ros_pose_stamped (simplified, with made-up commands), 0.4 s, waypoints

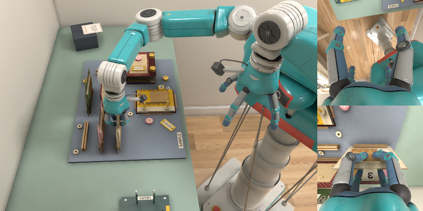R 486 -389 107, 0 0 -100, 99 13 0, 18, tips 0 -15 123, 17 0 123, 0 17 123, -17 0 123. L 353 -35 397, 0 0 -100, 0 -100 0, 126, tips 0 73 123, 73 0 123, 0 -73 123, -73 0 123. Base. Camera 802 143 883, -45 -48 -75, -75 66 3
right_pose: {position: {x: 0.4862, y: -0.3892, z: 0.1067}, orientation: {x: -0.661, y: -0.751, z: 0.000, w: 0.001}}
right_gripper: {position: 0.0184}
right_thumb: {thumb_x: 0.0000, thumb_y: -0.0152, thumb_z: 0.1233}
right_index: {index_x: 0.0166, index_y: 0.0000, index_z: 0.1234}
right_middle: {middle_x: 0.0000, middle_y: 0.0166, middle_z: 0.1233}
right_ring: {ring_x: -0.0166, ring_y: 0.0000, ring_z: 0.1233}
left_pose: {position: {x: 0.3525, y: -0.0354, z: 0.3967}, orientation: {x: 1.000, y: 0.000, z: -0.001, w: 0.000}}
left_gripper: {position: 0.1261}
left_thumb: {thumb_x: 0.0000, thumb_y: 0.0727, thumb_z: 0.1231}
left_index: {index_x: 0.0728, index_y: 0.0000, index_z: 0.1231}
left_middle: {middle_x: 0.0000, middle_y: -0.0728, middle_z: 0.1231}
left_ring: {ring_x: -0.0728, ring_y: 0.0000, ring_z: 0.1231}
base: {forward: 0.0000, left: 0.0000, turn_left: 0.000}

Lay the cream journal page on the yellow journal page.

right_pose: {position: {x: 0.4862, y: -0.3892, z: 0.1067}, orientation: {x: -0.666, y: -0.746, z: -0.002, w: 0.003}}
right_gripper: {position: 0.0000}
right_thumb: {thumb_x: 0.0000, thumb_y: -0.0110, thumb_z: 0.1224}
right_index: {index_x: 0.0084, index_y: 0.0000, index_z: 0.1218}
right_middle: {middle_x: 0.0000, middle_y: 0.0110, middle_z: 0.1220}
right_ring: {ring_x: -0.0110, ring_y: 0.0000, ring_z: 0.1220}
left_pose: {position: {x: 0.3522, y: -0.0354, z: 0.3967}, orientation: {x: 1.000, y: 0.000, z: -0.001, w: -0.001}}
base: {forward: 0.0007, left: 0.0000, turn_left: 0.000}
